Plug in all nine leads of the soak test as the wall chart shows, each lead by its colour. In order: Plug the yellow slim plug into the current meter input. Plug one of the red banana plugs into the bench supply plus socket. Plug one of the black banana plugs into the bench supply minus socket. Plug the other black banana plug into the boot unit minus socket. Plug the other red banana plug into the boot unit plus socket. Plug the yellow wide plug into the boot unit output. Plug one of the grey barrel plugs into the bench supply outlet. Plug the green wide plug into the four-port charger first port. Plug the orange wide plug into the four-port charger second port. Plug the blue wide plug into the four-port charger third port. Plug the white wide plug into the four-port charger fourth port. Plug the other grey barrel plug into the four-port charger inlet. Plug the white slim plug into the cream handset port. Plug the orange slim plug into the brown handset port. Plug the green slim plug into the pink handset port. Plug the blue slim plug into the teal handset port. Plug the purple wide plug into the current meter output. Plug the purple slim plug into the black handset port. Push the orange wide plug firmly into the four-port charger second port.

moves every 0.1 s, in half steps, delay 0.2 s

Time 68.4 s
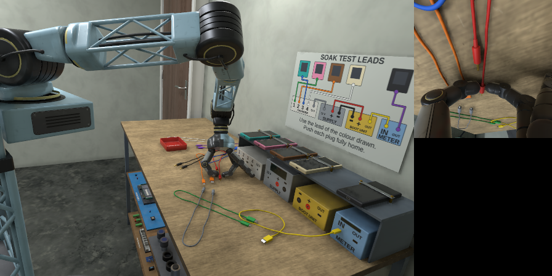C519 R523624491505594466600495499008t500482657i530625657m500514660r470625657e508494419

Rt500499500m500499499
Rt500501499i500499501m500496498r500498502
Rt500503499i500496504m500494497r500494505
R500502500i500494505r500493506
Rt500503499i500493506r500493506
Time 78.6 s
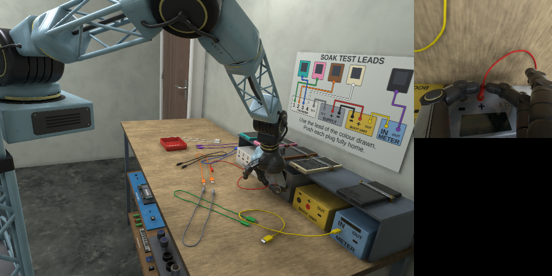C519 R565616461518594527449485585011t500481658i530600674m500515660r470599674e492480373

Ri500512491r500511491
Rr500507494
Ri500504496
hold
Rr500501499
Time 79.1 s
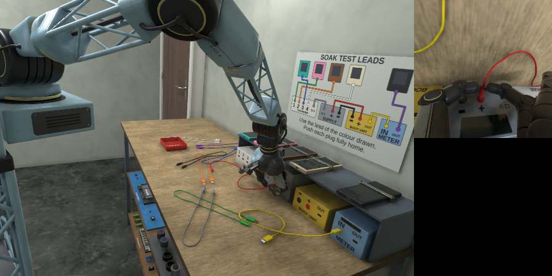C519 R565617461519594529449484584013t500481658i530623658m500517660r470623658e491481372

hold
hold
R498502504t500502500m500498500
R496504506t500505500m500495500
R496504504m500495500
Rt500504500m500495500
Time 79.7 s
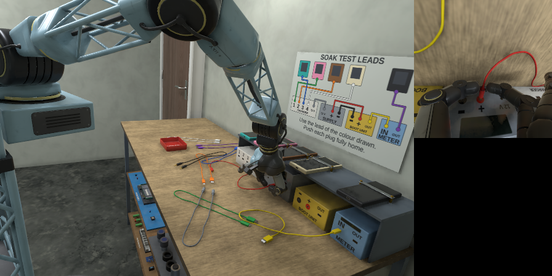C519 R565617461519594529449484584011t500482658i530624657m500516660r470624657e492481372

Rt500501500m500494500
R502498502t500501499i500500501m500497498r500500501
R502496502500500502500t500504498i500497503m500493496r500496504
R502496502498500504500t500507496i500493506m500489493r500493506
R506496502t500508496i500493506m500488493r500493506
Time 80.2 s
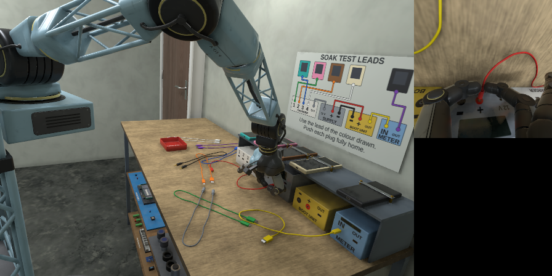C519 R564617461518594528449484585003t500485658i530624657m500511660r470624658e492481373

R508498505i500492506r500492506
R510498505i500492506r500492506
R509500507i500492506r500492506
R509500507i500492505r500492505
R509500507500498500500i500492505r500492505
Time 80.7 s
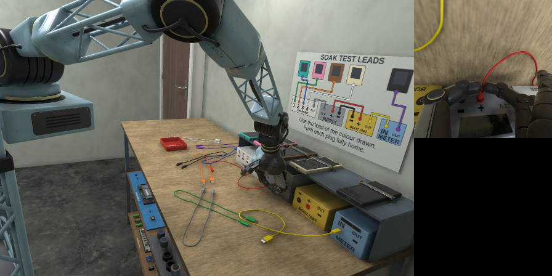C519 R566617462517595527449484585001t500486657i530612667m500510660r470612667e493482374

R511498507i500492505r500493504
R513498509i500492505r500493504
R513498509
R513500507r500496502
hold
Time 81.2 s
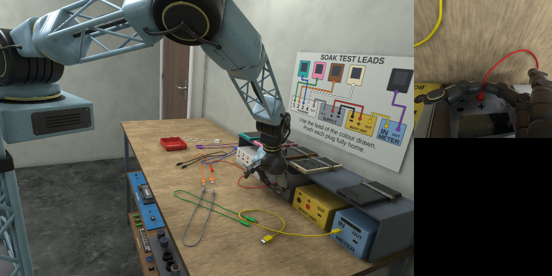C519 R567617462516595528449484585001t500486657i530600674m500510660r470601674e493483374

R511498507r500497501
hold
Rr500497501
hold
R514498505
hold
R514498505
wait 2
R512498503t500505498i500503498m500490495r500502499
R508498503t500500499i500512493m500498497r500513493
R504498500t500494501i500520487m500506500r500521488
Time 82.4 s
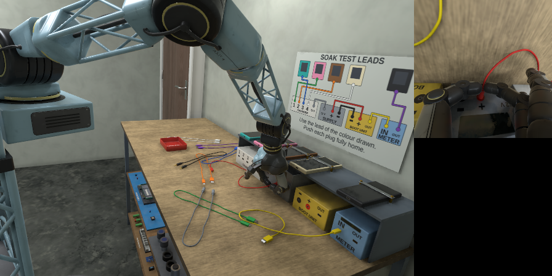C519 R567617462517595528449484585001t500486657i530599675m500510660r470596676e493483374

R502498498t500492502m500509501r500518489
R500498498t500492502i500510492m500509501r500516489
R496498498t500495501i500507494r500511491
R488482497t500498500i500506494m500502500
R474466498
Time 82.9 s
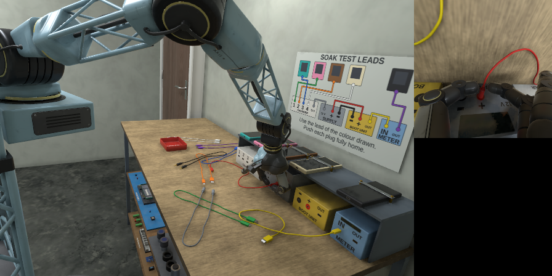C519 R567617462517595528449484584017t500479658i530619662m500519660r470620661e493483374

R448458504e479448492
R425464514e476438498
R412474523e479434512
R413482529500504500500e485434533
R429490532500512500500
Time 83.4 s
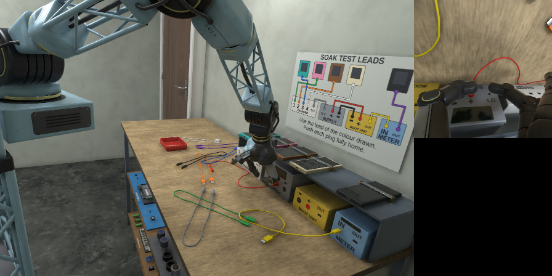C519 R555609463517595528449485584020t500477658i530624657m500521660r470625657e489472373

R447494530500522502500
R462498527498528502500
R468498523498528500500
R470498524498528500500e499468556
R472498524500530500500e504490528
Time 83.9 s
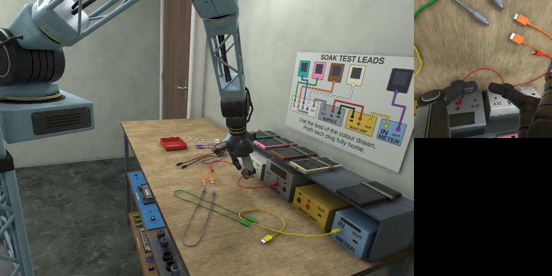C519 R540607471522595524463485592020t500477658i530624657m500521660r470625657e486454389

R472500524500534500500e506502521
R474500526498536498500e508504521
R472500528498540498500e512510521
R470500530498548500500e518514530
R467500533498554500500e519514540
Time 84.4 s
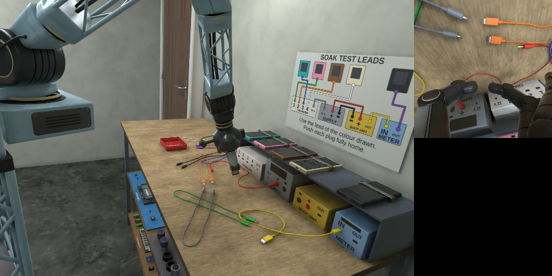C519 R532606477529595514496486599020t500477658i530624657m500521660r470625657e488451399

R465500535496558500500e520516550
R465500535496558500500e519514558
R467500533496560500500e519514562
R469500532496560500500e519516562
R467500531496558500500e517516562
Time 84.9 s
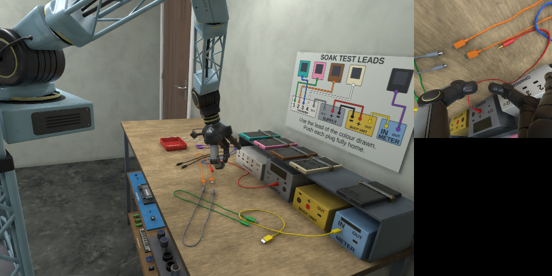C519 R524607486532595496546488588020t500477658i530624657m500521660r470625657e493455412

R468500529496558500500e515518561
R469500532496558500500e513518559
R469500532496558502500e512520555
R469500532498558502500e510520551
R467502531498558502500e508520547
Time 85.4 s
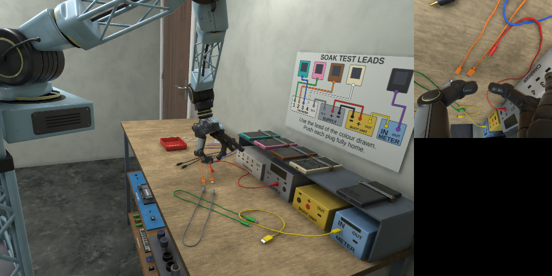C519 R516606492526594479582489556020t500477658i530624657m500521660r470625657e496458424

R467500531498558502500e509520543
R467500533498558504500e509524539
R465502533498558504500e507522535
R461504533498558504500e507524533
R459504537500558502500e506520529
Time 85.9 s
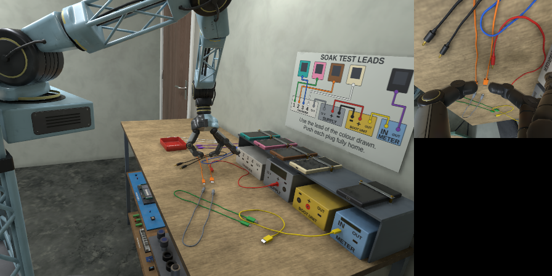C519 R506607501508594467600492501020t500477658i530624657m500521660r470625657e499464438

R457506539500556502500e506518527
R453510538500552504500e506520525
R453510538500546504500e504518522
R457510533500534502500e503514518
R468508523502522502500e501510512
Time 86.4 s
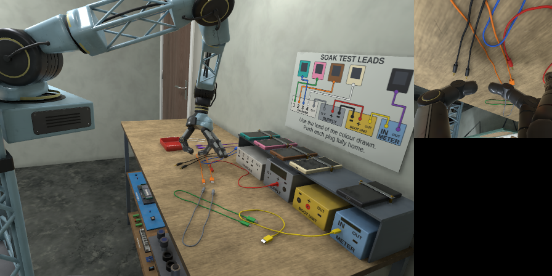C519 R494609511489594467588494453020t500477658i530624657m500521660r470625657e500469445

R481504512502512502500e502506504
Re502504498
R498500502500500500500
hold
hold
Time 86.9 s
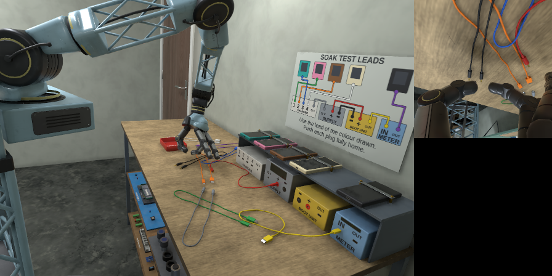C519 R489610514485594469583495444020t500477658i530624657m500521660r470625657e500471447

hold
hold
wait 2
R498516496498502496500
R497534492495502492500
R495544492493502489500e499516534
